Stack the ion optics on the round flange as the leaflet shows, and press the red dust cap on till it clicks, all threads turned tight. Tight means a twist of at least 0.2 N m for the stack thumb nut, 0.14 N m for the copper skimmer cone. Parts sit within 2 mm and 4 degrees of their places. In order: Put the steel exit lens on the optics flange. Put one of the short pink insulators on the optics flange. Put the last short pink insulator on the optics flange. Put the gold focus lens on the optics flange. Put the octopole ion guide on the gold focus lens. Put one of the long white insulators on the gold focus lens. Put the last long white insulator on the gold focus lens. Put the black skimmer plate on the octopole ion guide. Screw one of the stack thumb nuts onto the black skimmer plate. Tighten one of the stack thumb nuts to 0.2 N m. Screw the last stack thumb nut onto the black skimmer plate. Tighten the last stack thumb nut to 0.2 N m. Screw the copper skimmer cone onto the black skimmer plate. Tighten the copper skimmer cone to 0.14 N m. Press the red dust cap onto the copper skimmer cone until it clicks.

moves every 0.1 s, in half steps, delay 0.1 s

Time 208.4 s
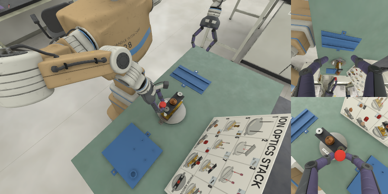C558 R513629322551586504502503400024t500481646i500521646e437546291 L571623407477586455589500455060t500539646i500462646e571558492

R523496525498480489500
R511496515501494496500
hold
hold
hold
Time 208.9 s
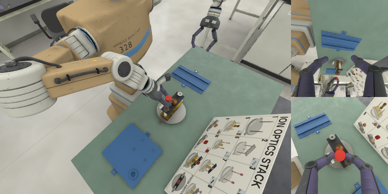C558 R519628328557581514524500403024t500481646i500521646e437550289 L572623407477586455589500455060t500539646i500462646e571558492

R509500504t500520491i500471487
R521502509t500525488i500464482
R530504511t500525488i500463481
R532506511t500525488i500462480
R521514507
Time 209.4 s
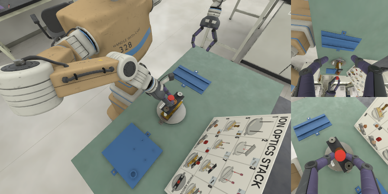C558 R523629329556581514524500403023t500481645i500521646e442550290 L571623407477586455589500455060t500539646i500462646e571558492

R507518504
R498518500
R496516501
R496514499
R498512500
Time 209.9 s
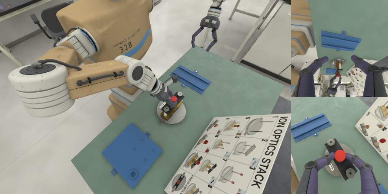C558 R526633330557581514523500403023t500481645i500521646e446553290 L571623407477586455589500455060t500539646i500462646e571558492

R498510500
R496512499
Rt500526488i500461479
hold
hold
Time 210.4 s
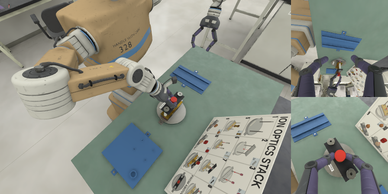C558 R526635330557581514523500403022t500482645i500521646e446554290 L571623407477586455589500455060t500539646i500462646e571558492

R498504500
R498500500
R498496502
R498492502
hold
hold
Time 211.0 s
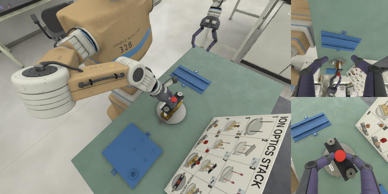C558 R526634330556581514523500403023t500481645i500521646e447553290 L572623407477586455589500455060t500539646i500462646e571558492

Rt500520491i500469486
Rt500507498i500489497
R498494502t500499500i500501500
Rt500497500i500503500
Rt500495500i500504500
Rt500493500i500504499
Rt500495500
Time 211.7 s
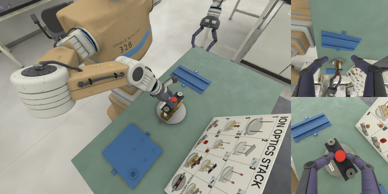C558 R526633330557581514523500403030t500478646i500525647e446553290 L571623407477586455589500455060t500539646i500462646e571558492

R496498499i500501500
R496496499
R498488500
R496478499t500493500i500506500e493484505
R486466489t500488500i500511500e475480501
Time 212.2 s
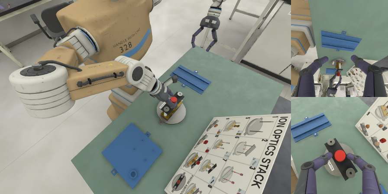C558 R526633330557581514523500403037t500473646i500527647e446553290 L571623407477586455589500455060t500539646i500462646e571558492

R473460474e452486494
R456458456e429494487
R447462443e417502486
R449464444
R455470451
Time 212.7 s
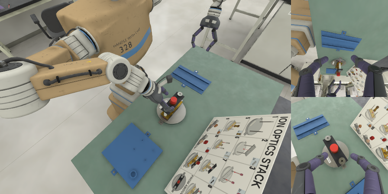C558 R518623321557581514523500403059t500461646i500537647e431549288 L571623407477586455589500455060t500539646i500462646e571558492

R468478467
R480486479
R490492492
hold
hold
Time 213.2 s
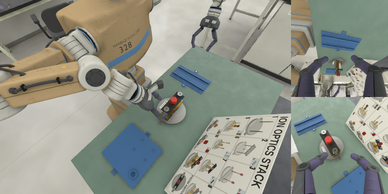C558 R511619313557581514524500403060t500461646i500538647e419552287 L571623407477586455589500455060t500539646i500462646e571558492

hold
hold
hold
hold
hold
